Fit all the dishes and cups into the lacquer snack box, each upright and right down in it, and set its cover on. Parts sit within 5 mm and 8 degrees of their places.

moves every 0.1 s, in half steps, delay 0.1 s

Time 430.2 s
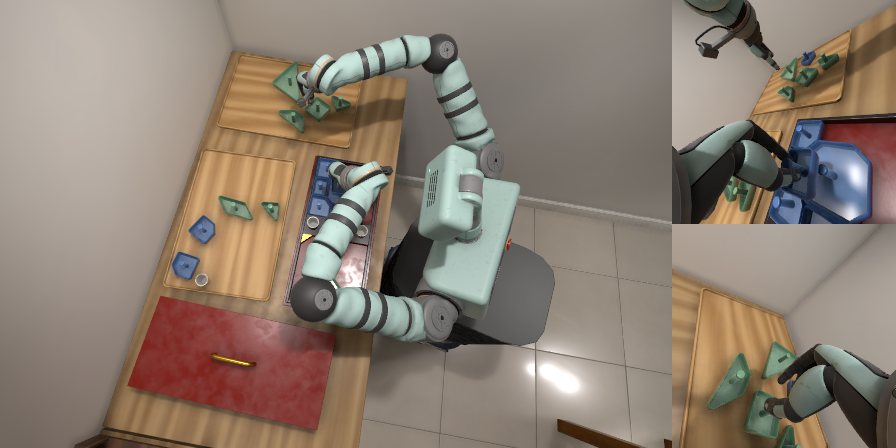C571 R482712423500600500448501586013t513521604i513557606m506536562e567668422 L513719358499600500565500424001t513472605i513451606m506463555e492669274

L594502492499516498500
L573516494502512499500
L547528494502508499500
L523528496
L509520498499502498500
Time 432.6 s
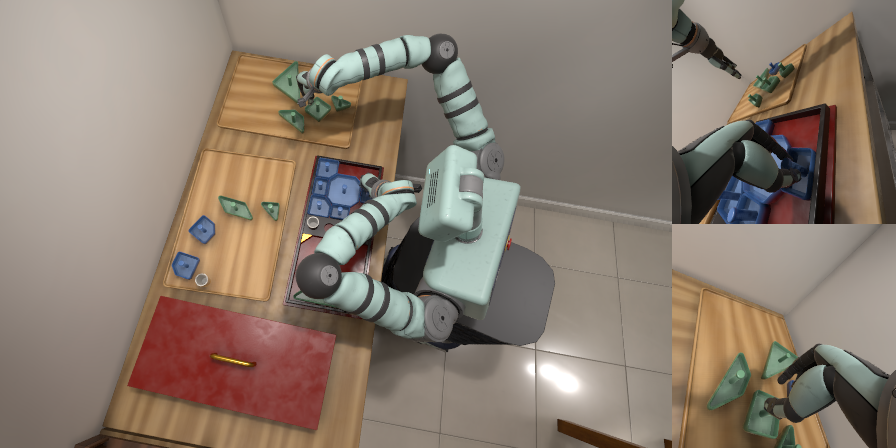C571 R482712424500600500448501586013t513521604i513557606m506536562e567668422 L527733357500600501559501420004t513473605i513450606m506463555e493670283

Lt500502500i500497500
Lt500505500i499494500m500500501
Lt500506500i499493500m500500502
Lt500504500m499500506
hold
hold
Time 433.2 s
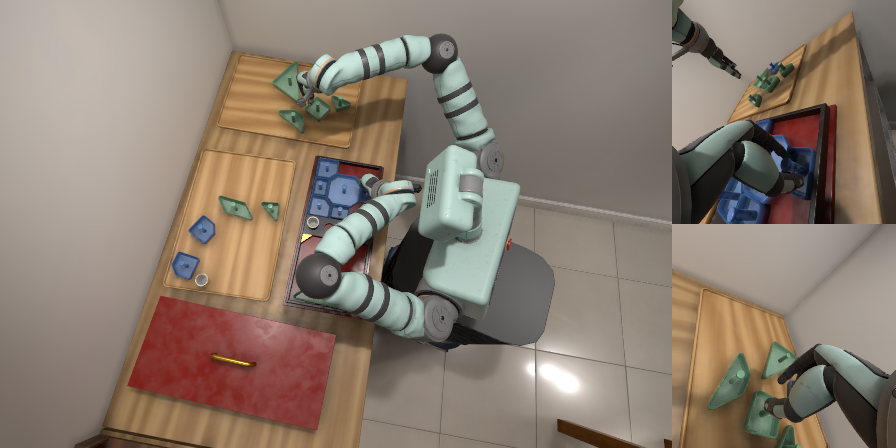C571 R482712424500600500448501586013t513521604i513557606m506536562e567668422 L527733357500600501559501420013t512479605i512442606m505464559e493670283

Lm500500502
L502496499m500500502
L502486499
L500474497
L488462495500498500500
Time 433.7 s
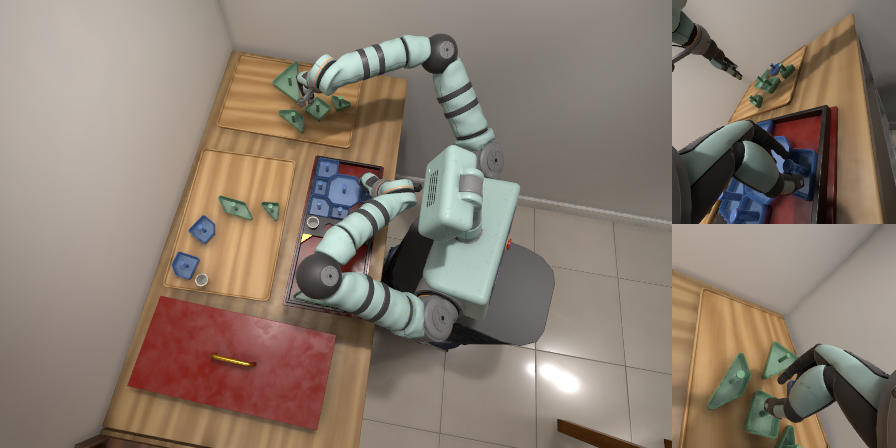C571 R482712424500600500448501586013t513521604i513557606m506536562e567668422 L527730357500600502559501420014t512479605i512441606m505464562e494669282

L472456492500494500500i500501500
L444470489500490500500
L419488484500486500500
L404496481500484500500
L398496481498484501500
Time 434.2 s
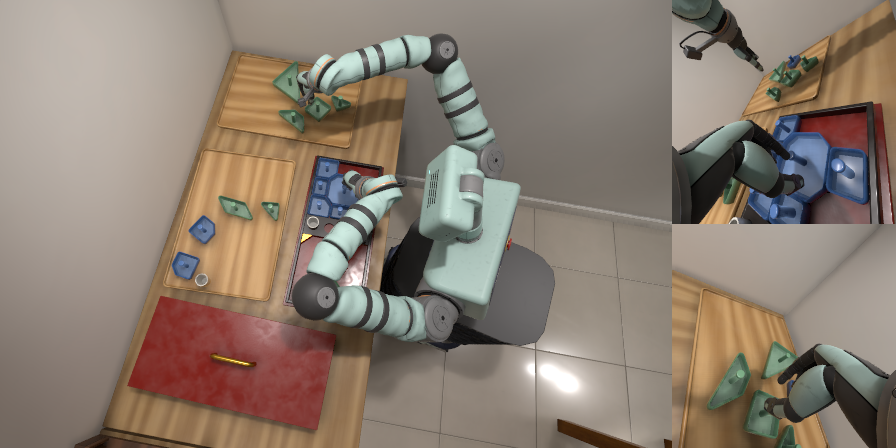C571 R481712424500600500448501586013t513521604i513557606m506536562e567668422 L509725354500600501567501426014t512479605i512442606m505464562e490671270

L398496481498482501500
L398498481498482501500
L398498481500482503500
L398498481501482502500
L398496481500482500500
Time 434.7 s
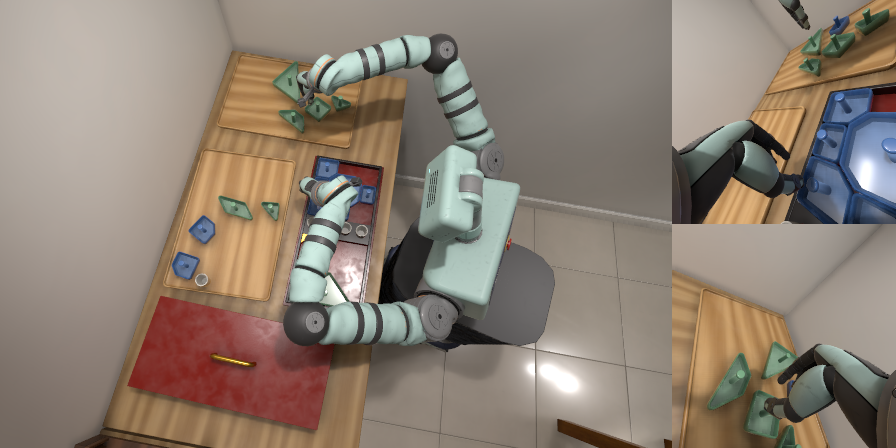C571 R482712423500600500448501586013t513521604i513557606m506536562e567668422 L477725348500600500580500440014t512479605i512442606m505464562e487678260

L399498482498484501500
L408500483500484503500
L420504486501486502500
L448508491501490502500
L475508495
